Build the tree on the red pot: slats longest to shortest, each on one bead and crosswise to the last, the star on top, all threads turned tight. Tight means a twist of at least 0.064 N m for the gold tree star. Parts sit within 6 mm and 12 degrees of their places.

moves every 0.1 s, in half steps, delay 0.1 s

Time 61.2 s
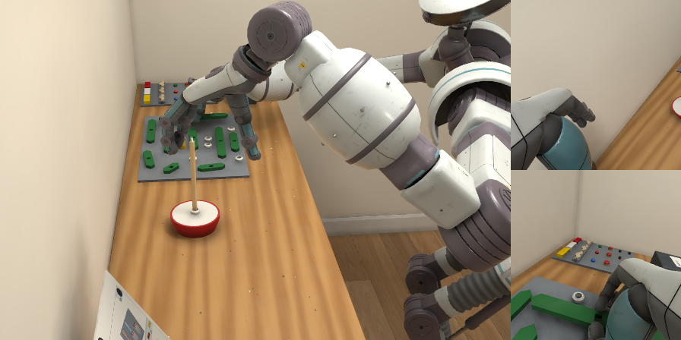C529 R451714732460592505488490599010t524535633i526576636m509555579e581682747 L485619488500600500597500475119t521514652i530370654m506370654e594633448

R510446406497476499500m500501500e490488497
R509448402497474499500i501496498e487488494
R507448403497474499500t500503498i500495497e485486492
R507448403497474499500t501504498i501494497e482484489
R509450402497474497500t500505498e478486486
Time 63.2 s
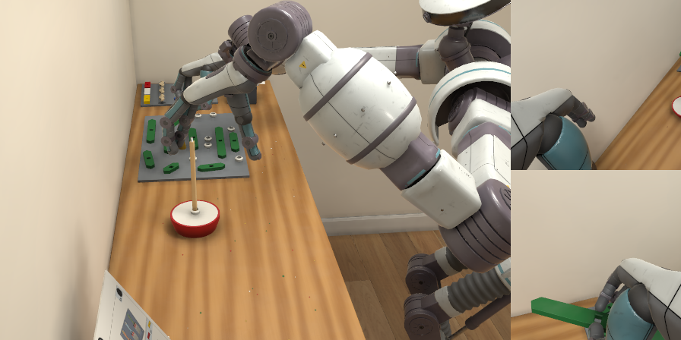C529 R460662626480593469413497549010t524535634i526576636m509556580e553662719 L485619488500600500597500475119t521514652i530370654m506370654e594633448

R508470394497474499500i501494497e471482440
R508478392497474499500i501495498m500500499e472484436
R508488392499476498500i501494498e474488435
R509494396499476498500t500505498i501494497e478494436
R507504415497482499500i501493497e485500448
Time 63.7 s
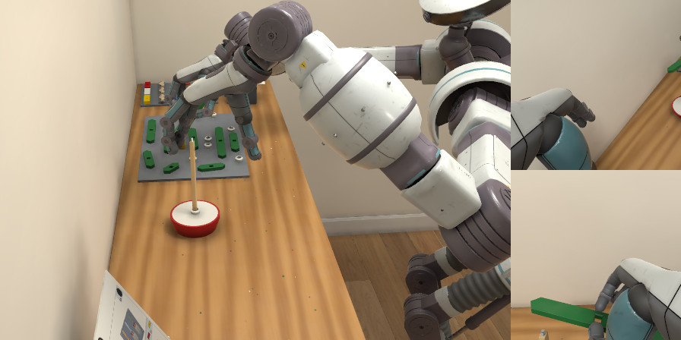C529 R463656597489593465404499527010t524535634i526576636m509556579e545657702 L485619488500600500597500475119t521514652i530370654m506370654e594633448

R505508439497488499500t501506497i502492496e490500465
R504508469t501507497i502491496e496504482
R502502493498498501500i502492496m500500499
Rt501506498i501493497
Rt500504498i500495497
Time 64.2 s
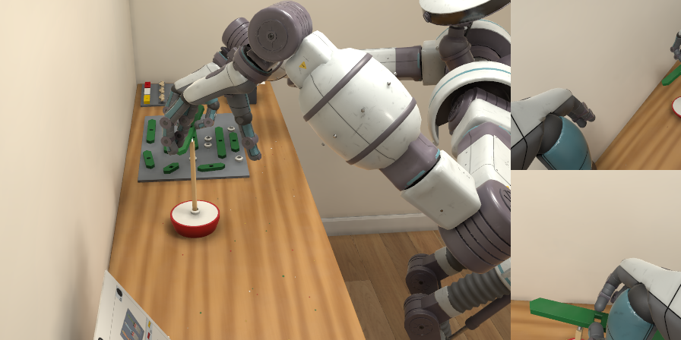C529 R464657586493593464402500519010t524535634i527576636m509556579e543657694 L485619488500600500597500475119t521514652i530370654m506370654e594634448

R499500498m500500501
R501500491497504505500
R505502484497506510500m500500502
R508502480496508514500
R509500478494508515500
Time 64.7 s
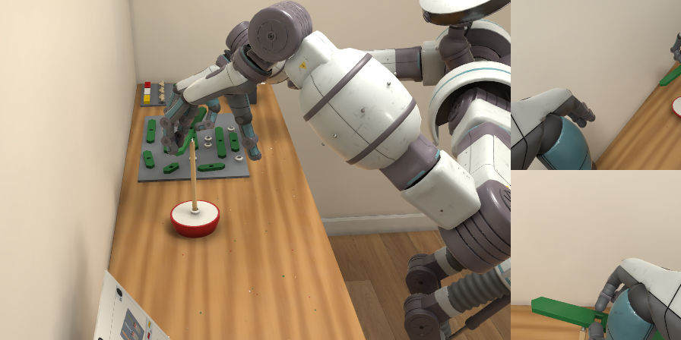C529 R464658584488592462403496522010t524535634i526576636m509556580e543658693 L485619488500600500597500475119t521514652i530370654m506370654e594634448

R508506480494508515500
R507512483496508512500
R503518490
R501520497
R501526502
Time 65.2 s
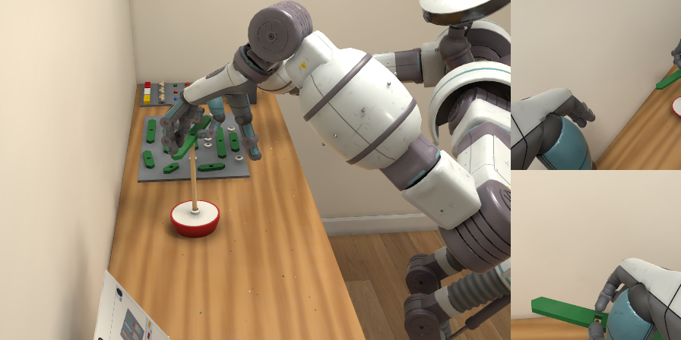C529 R465660580477589460405488528010t524535634i526576636m509556580e543663692 L486619488500600500597500475119t521514652i530370654m506370654e594634448

R500532500e504514507
R500554500e508526510
R500578500500500500500i501494498e514544510
R500592500t500505498i501493497m500500499e518554511
R502596499t500506498i501492497e518552511
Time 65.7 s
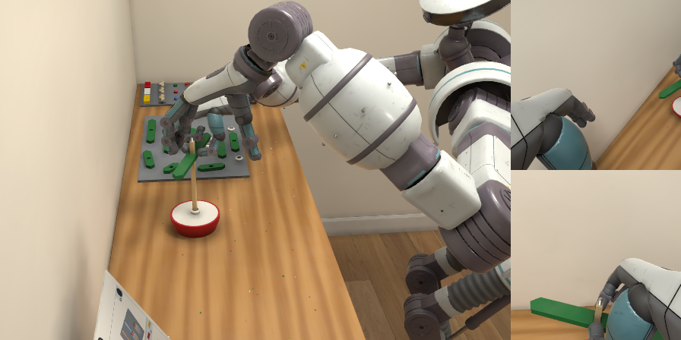C529 R465677580477589460405488528010t524536633i526576636m509556580e546672694 L485619488499600500597500475119t521514652i530370654m506370654e594634448

R503598501t500503499i501495498e520554510
R503596501e522552507
R502596499t500504498i501494497e521550506
R502592499t500505498i501493497e521548506
R503572501i501492496m500500499e518538502
